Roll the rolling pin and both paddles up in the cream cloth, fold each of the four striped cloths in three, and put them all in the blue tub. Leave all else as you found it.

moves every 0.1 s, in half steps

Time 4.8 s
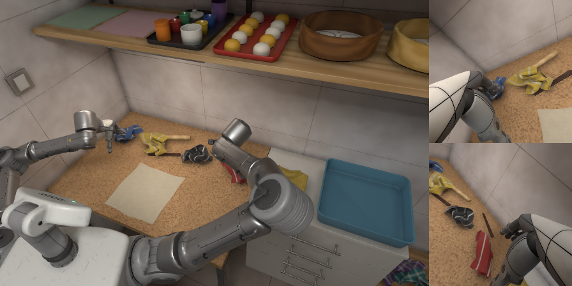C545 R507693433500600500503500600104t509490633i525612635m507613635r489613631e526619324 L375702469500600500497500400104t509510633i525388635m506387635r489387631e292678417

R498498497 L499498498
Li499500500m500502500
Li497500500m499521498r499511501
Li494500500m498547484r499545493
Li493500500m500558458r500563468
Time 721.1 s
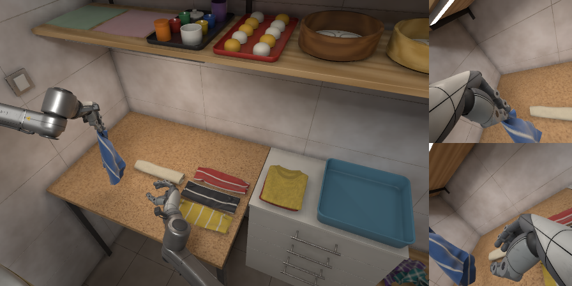C545 R431702398418527551552500585030t515528634i526573636m507573635r489543571e509702280 L385654436504600505517505402000t517456634i528448635m507441633r489453560e301584385

Lt502482493
Lt502482493
Lt502482493
Lt502482493
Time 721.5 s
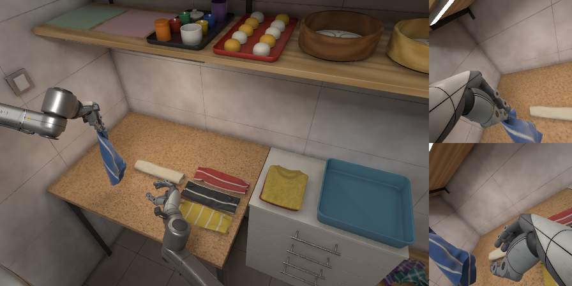C545 R431702398418527551552500585030t515528634i526573636m507573635r489543571e509702280 L385654436504600505517505402000t517456634i528448635m507441633r489453560e301584385

Lt502482493
Lt502482493
Lt502482493
Lt502482493
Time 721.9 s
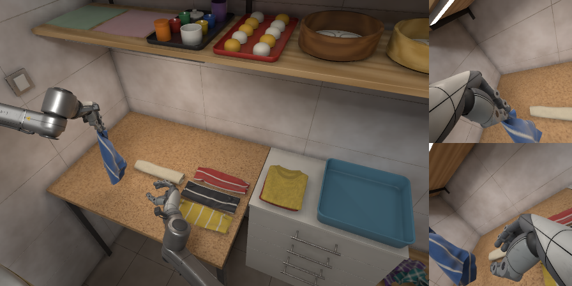C545 R431702398418527551552500585030t515528634i526573636m507573635r489543571e509702280 L385654436504600505517505402000t517456634i528448635m507441633r489453560e301584385

Lt502482493
Lt502482493
Lt502482493
Lt502482493
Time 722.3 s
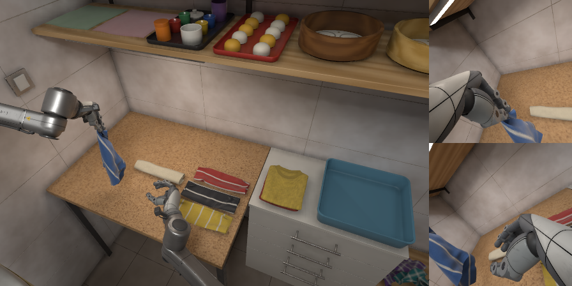C545 R431702398418527551552500585030t515528634i526573636m507573635r489543571e509702280 L385654436504600505517505402000t517456634i528448635m507441633r489453560e301584385

Lt502482493
Lt502482493
Lt502482493
Lt502482493
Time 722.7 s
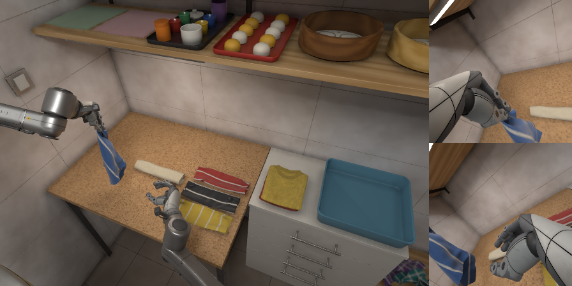C545 R431702398418527551552500585030t515528634i526573636m507573635r489543571e509702280 L385654436504600505517505402000t517456634i528448635m507441633r489453560e301584385

Lt502482493
Lt502482493
Lt502482493
Lt502482493
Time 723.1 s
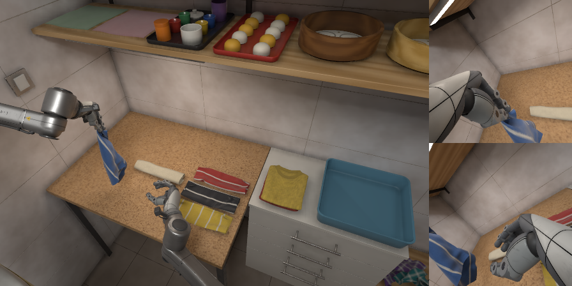C545 R431702398418527551552500585030t515528634i526573636m507573635r489543571e509702280 L385654436504600505517505402000t517456634i528448635m507441633r489453560e301584385

Lt502482493
Lt502482493
Lt502482493
Lt502482493
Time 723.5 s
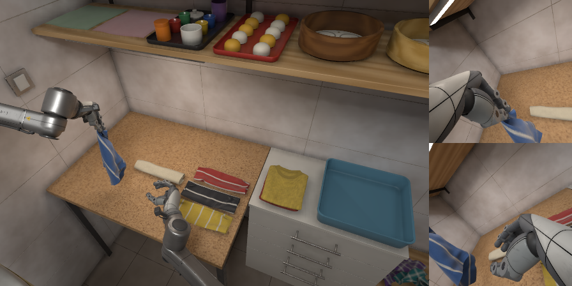C545 R431702398418527551552500585030t515528634i526573636m507573635r489543571e509702280 L385654436504600505517505402000t517456634i528448635m507441633r489453560e301584385

Lt502482493
Lt502482493
Lt502482493
Lt502482493
Lt502482493
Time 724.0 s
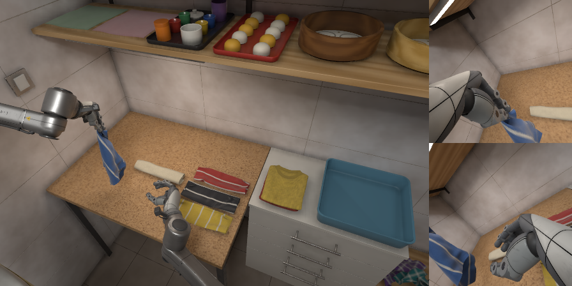C545 R431702398418527551552500585030t515528634i526573636m507573635r489543571e509702280 L385654436504600505517505402000t517456634i528448635m507441633r489453560e301584385

Lt502482493
Lt502482493
Lt502482493
Lt502482493
L501498497501502502500t502482493
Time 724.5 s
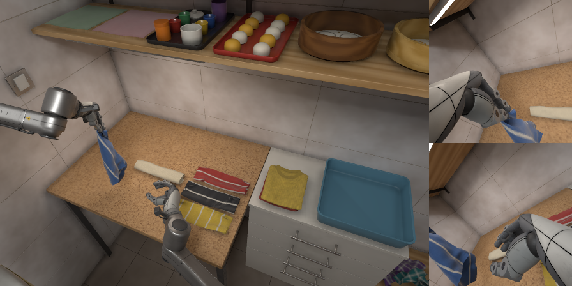C545 R431702398418527551552500585030t515528634i526573636m507573635r489543571e509702280 L385654436504600505517505402000t517456634i528448635m507441633r489453560e301584385

L501498497501506502500t502482493
L502498496502510499500t502482493
L506498494502516499500t502482493
L507498492500520500500t502482493
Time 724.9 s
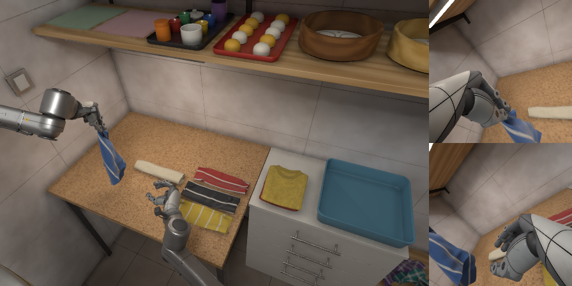C545 R431702398418527551552500585030t515528634i526573636m507573635r489543571e509702280 L385654435505600506510505401000t517456634i528448635m507441633r489453560e300585385

L508496493500524500500t502482493
L508496493501524497500t502482493
L508498493501526497500t502482493
L508500493502526499500t502482493
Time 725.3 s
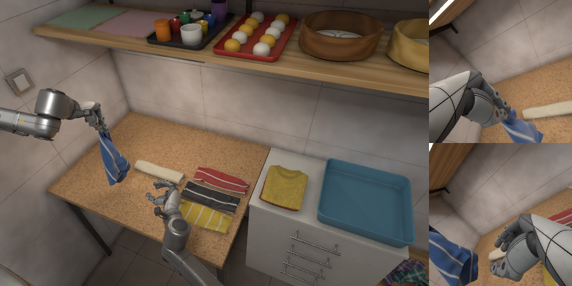C545 R431702398418527551552500585030t515528634i526573636m507573635r489543571e509702280 L387654434506600505490506401000t517456634i528448635m507441633r489453560e296586384

L508498493502526499500t502482493
L508498493502526499500t502482493
L508496493500526500500t502482493e490500494
L508496493500526500500t502482493e493498495
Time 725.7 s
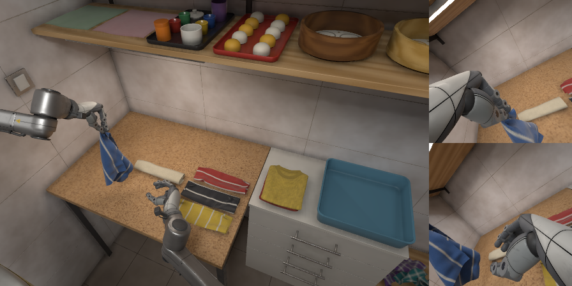C545 R431702398418527551552500585030t515528634i526573636m507573635r489543571e509702280 L389654434507600505472506404000t517456634i528448635m507442633r489453560e293588382

L510496494501526497500t502482493e493502495
L510498494501526497500t502482493
L508498493502526499500t502482493
L508498493502526499500t502482493
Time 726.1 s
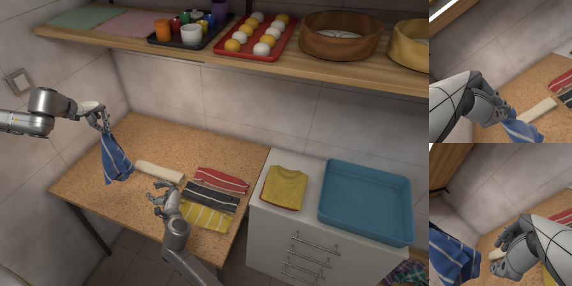C545 R431702398418527551552500585030t515528634i526573636m507573635r489543571e509702281 L391654433508600504455507411000t517456634i528448635m507442633r489453560e291588381

L509498492500526500500t502482493
L509498492500526500500t502482493
L509498492502526499500t502482493
L508498493501526497500t502482493
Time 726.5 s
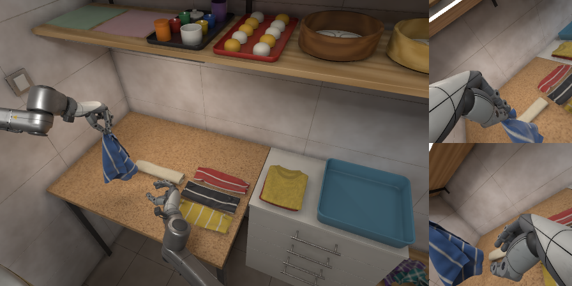C545 R431702398418527551552500585030t515528634i526573636m507573635r489543571e509702281 L393654432509600503439508421000t517456634i528448635m507442633r489453560e289589380

L509496495499526498500t502482493
L509496495500526500500t502482493
L509498492502526499500t502482493
L509498492502526499500t502482493
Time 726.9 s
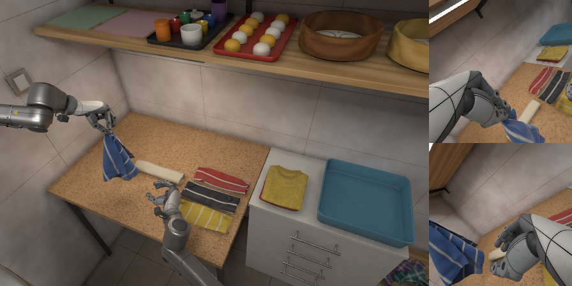C545 R431702398418527551552500585030t515528634i526573636m507573635r489543571e509702281 L394654431510599501425509434000t517456634i528448635m507442633r489453560e289588380

L509498492500526500500t502482493e511488503
L509496492500526500500t502482493
L510496494502526499500t502482493
L509498492502526499500t502482493
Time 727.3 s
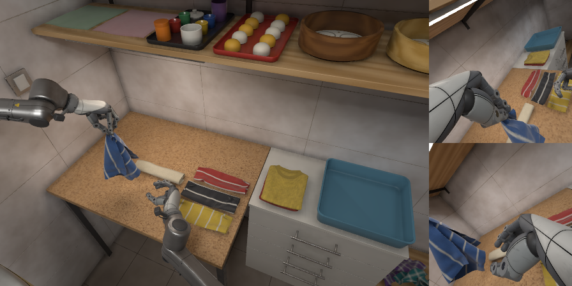C545 R431702398418527551552500585030t515528634i526573636m507573635r489543571e509702280 L396654431510599500415509447000t518455634i528448635m507442633r489453560e291587380

L509498492500526500500t502482493
L508498493500526500500t502482493
L508498493500526500500t502482493
L509498495500526500500t502482493
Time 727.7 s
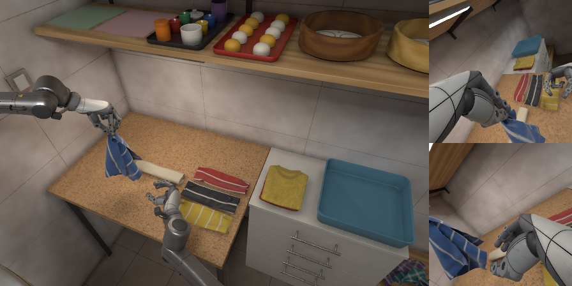C545 R431702398418527551552500585030t515528634i526573636m507573635r489543571e509702280 L398654430511599498406509466000t518455634i528448635m507442633r489453560e292587381

L510496494502526499500t502482493
L509498492502526499500t502482493
L509496492502524499500t502482493
L508498493500522500500t502482493
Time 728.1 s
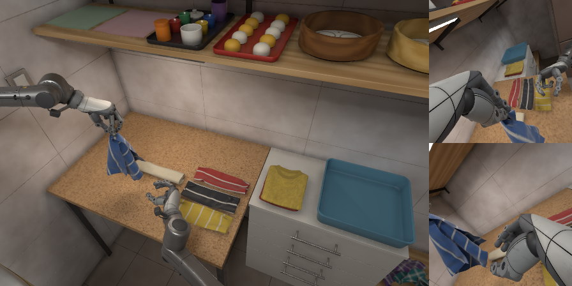C545 R431702398418527551552500585030t515528634i526573636m507573635r489543571e509702280 L399654429511599497402510482000t518455634i528448635m507442633r489453560e294590384

L506498494500518500500t502483493
L506498494500512500500t502483493e515502510
L502498496500506500500t502483493
L502496496t502483493i495510496
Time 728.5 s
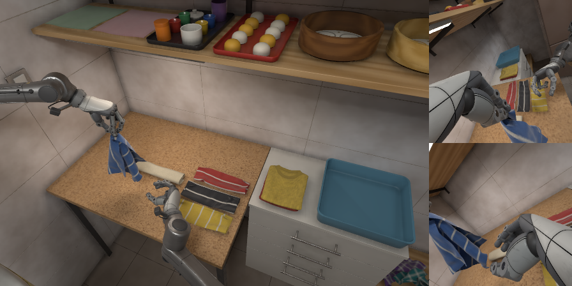C545 R431702398418527551552500585030t515528634i526573636m507573635r489543571e509702280 L400654429511599496401510491000t518454634i528447635m507441633r489453560e296590385

Lt502483493
Lt502483493
Lt502483494
Lt502483494
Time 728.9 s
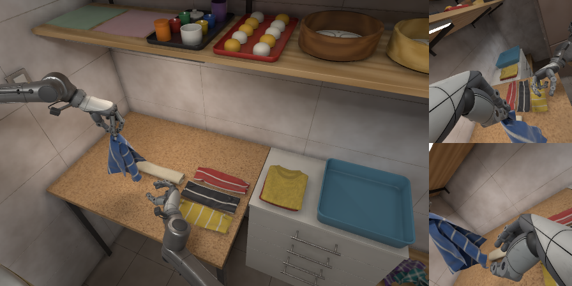C545 R431702398418527551552500585030t515528634i526573636m507573635r489543571e509702280 L400654428511599496401510491000t518454634i528447635m507441633r489453560e296590386

Lt502483494
Lt502483493m500504498
Lt502483493
Lt502483493
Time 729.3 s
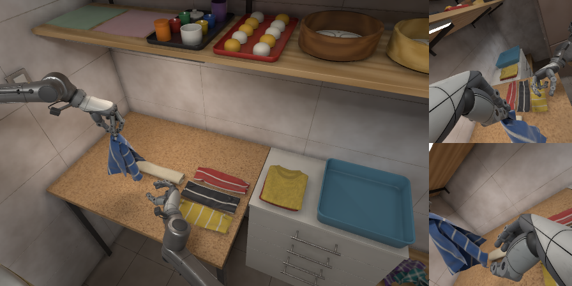C545 R431702398418527551552500585030t515528634i526573636m507573635r489543571e509702280 L400654428511599496401510491000t518453634i528446635m507441634r489453560e296590386

Lt502483493m499504498
Lt502483493
Lt502483493
Lt502483493
Lt502483493
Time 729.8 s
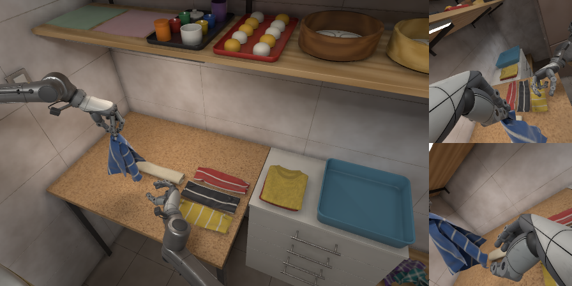C545 R431702398418527551552500585030t515528634i526573636m507573635r489543571e509702280 L400654428511599496401510491000t518453634i528446635m506441633r489453560e296590386

Lt502483494
Lt502483494
Lt502483494
Lt502484493
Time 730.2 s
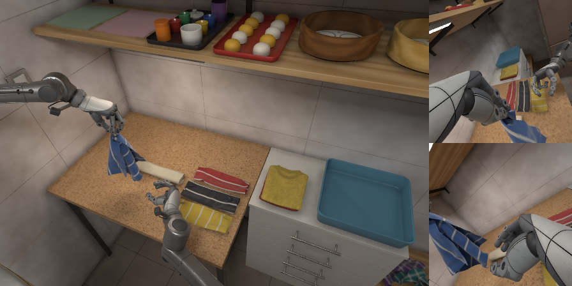C545 R431702398418527551552500585030t515528634i526573636m507573635r489543571e509702280 L400654428511599496401510491000t518453634i528446636m506441633r489453560e296590386

Lt502484493
Lt502484493
Lt502483493
Lt502483494
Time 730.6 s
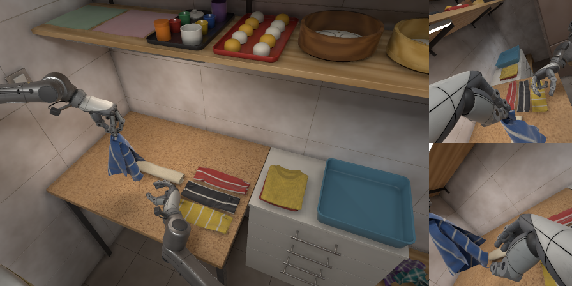C545 R431702398418527551552500585030t515528634i526573636m507573635r489543571e509702280 L400654428511599496401510491000t518453634i528446636m506441633r489453560e296590386

Lt502483494
Lt502483493m500504498
Lt502484493
Lt502484493
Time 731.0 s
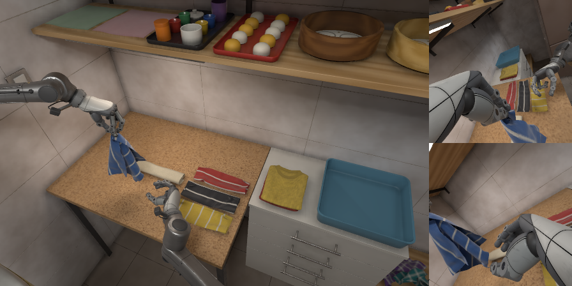C545 R431702398418527551552500585030t515528634i526573636m507573635r489543571e509702280 L400654428511599496401510491000t518453634i528446636m506441633r489453560e296590386

Lt502483493
Lt502483494
Lt502483494
Lt502483493
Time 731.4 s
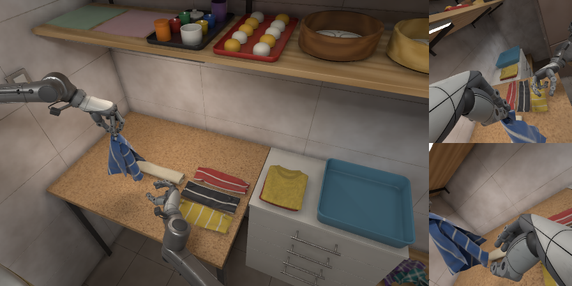C545 R431702398418527551552500585030t515528634i526573636m507573635r489543571e509702280 L400654428511599496401510491000t518453634i528446636m506441633r489453560e296590386

Lt502484493
Lt502484493
Lt502484493
Lt502483494
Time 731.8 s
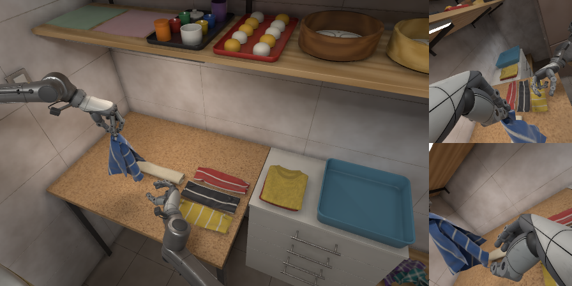C545 R431702398418527551552500585030t515528634i526573636m507573635r489543571e509702280 L400654428511599496401510491000t518453634i528446636m506441633r489453560e296590386

Lt502483494
R501498502t500502500i500498500m500498500 Lt502483494
R507498512503496501500t500505499i500497499 Lt502484493
R511498524503492501500t500501500i500499500m500500501 Lt502484493
R516500537504488500500m500499500 Lt502484493
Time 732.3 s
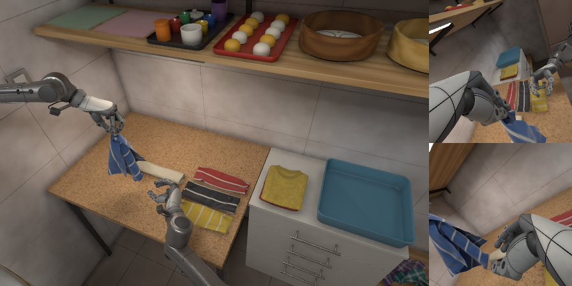C545 R432702400417526549550499587025t515531634i525571635m507572635r489543571e509701282 L400654428511599496401510491000t518453634i528446636m506441633r489453560e296590386

R517500546506486499500t500499500i500500501 Lt502484493
R518500552509484500500i500499500 Lt502483494
R514500554509484500500 Lt502483494
R512500553509484500500 Lt502483494
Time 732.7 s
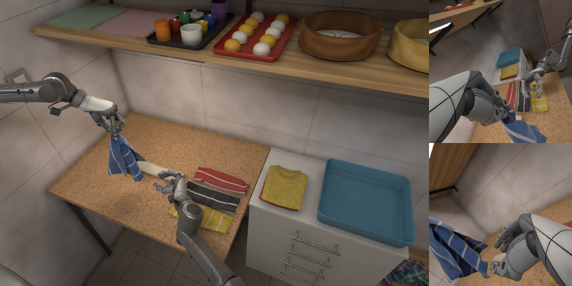C545 R435703409412524541541495591025t515530634i526571636m507571635r489543571e509698290 L400654429511599496401510491000t518453634i528446636m506441633r489453560e296590386

R508500551509486500500 Lt502484493
R504500548509486500500 Lt502484493
R502500547509486500500 Lt502484493
R498502545509486500500 Lt502484493
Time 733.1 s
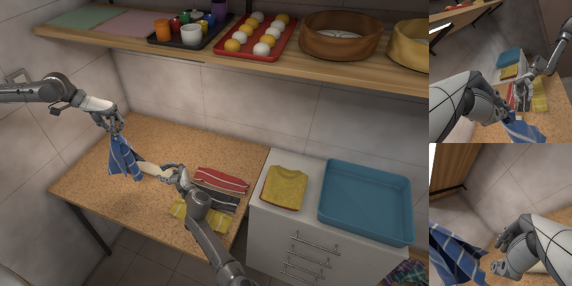C545 R436703421408522531529488595025t515530634i526571636m507571635r489543571e505696300 L400654429511599496401510491000t518453634i528446636m506441633r489453560e296590385

R493502541509488500500 Lt502484493
R488502539509488500500 Lt502483494
R480502541509488500500e450496554 Lt502483494
R472502544511488499500e441496559 Lt502483494
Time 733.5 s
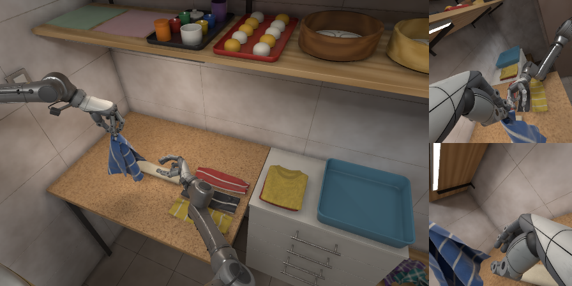C545 R433704430405520524520482596025t515530634i526571636m507571635r489543571e498694311 L400654428511599496401510491000t518453634i528446636m506441633r489453560e296590385

R466502542512490500500e439494558 Lt502484493
R465502536510492501500e440490552 Lt502484493
R467500530507492501500e444488548 Lt502484493
R472502523506494499500e451488539 Lt502484493
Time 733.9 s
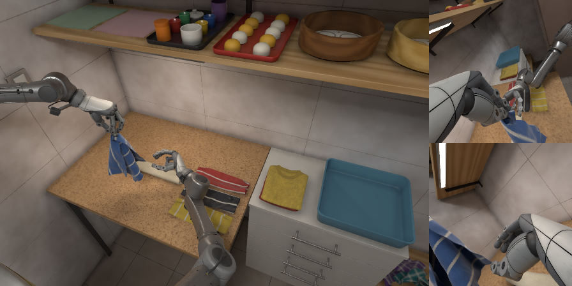C545 R426705438403518518513475596025t515530634i526571636m507571635r489543571e486693321 L400654429511599496401510491000t518453634i528446636m506441633r489453560e296590385

R479500516504496500500 Lt502483494
Lt502483494
Lt502483494
Lt502484493
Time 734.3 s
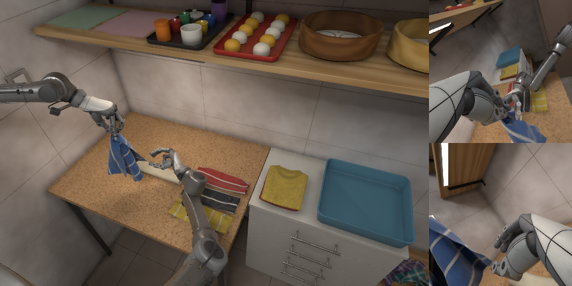C545 R423705441403518516511473596025t515530634i526571636m507571635r489543571e482692324 L400654429511599496401510491000t518453634i528446636m506441633r489453560e296590385

R500496496 Lt502484493
Lt502484493
Lt502484493
R501498497 Lt502484494
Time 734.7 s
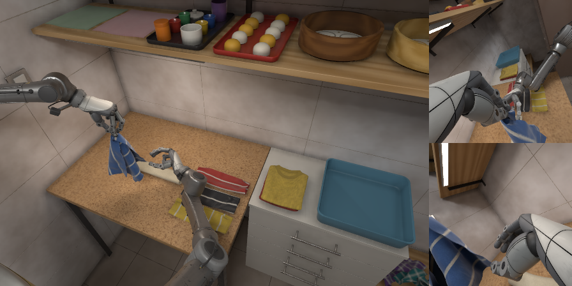C545 R423705441403518516511473596025t515530634i526571636m507571635r489543571e482692324 L400654429511599496401510491000t518453634i528446636m506441633r489453560e296590385

Lt502483494
Lt502483494
Lt502484493
Lt502484493
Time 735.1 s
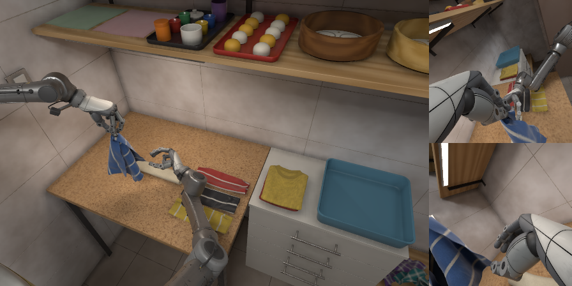C545 R423705441403518517511473596025t515530634i526571636m507571635r489543571e482692324 L400654429511599496401510491000t518453634i528446636m506441633r489453560e296590385

Lt502484493
Lt502484493
Lt502484494
Lt502483494
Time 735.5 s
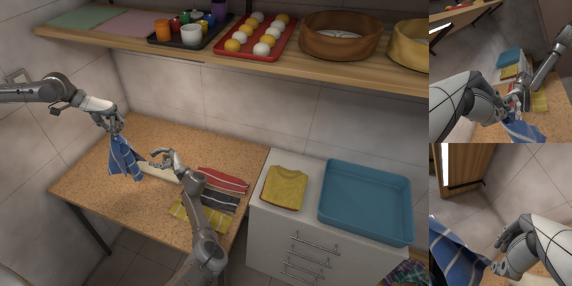C545 R423705441403518517511473596025t515530634i526571636m507571635r489543571e482692324 L400654429511599496401510491000t518453634i528446636m506441633r489453560e296590385

Lt502483494
Lt502484493
Lt502484493
Lt502484493
